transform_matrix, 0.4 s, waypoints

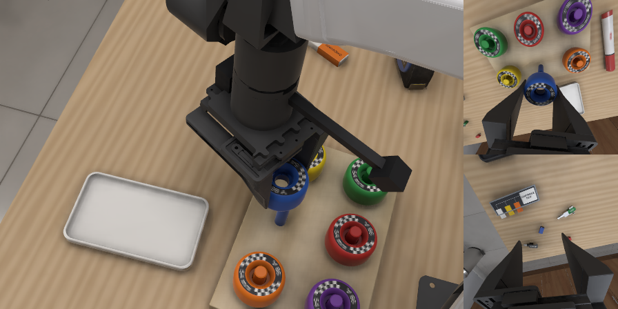R 400 -292 120, 2 6 -100, 2 100 6, 75. L 271 188 96, -1 0 -100, 52 85 -1, 53. Camera 274 470 593, 10 -51 -85, -96 -27 6
right matrix: -1.000 0.015 0.017 0.400 0.017 0.998 0.063 -0.292 -0.016 0.064 -0.998 0.120; gripper: 0.075
left matrix: -0.851 0.524 -0.009 0.271 0.524 0.851 -0.002 0.188 0.007 -0.006 -1.000 0.096; gripper: 0.053

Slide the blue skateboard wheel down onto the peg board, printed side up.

left matrix: -0.852 0.524 -0.016 0.270 0.524 0.852 0.002 0.191 0.015 -0.006 -1.000 0.087; gripper: 0.043
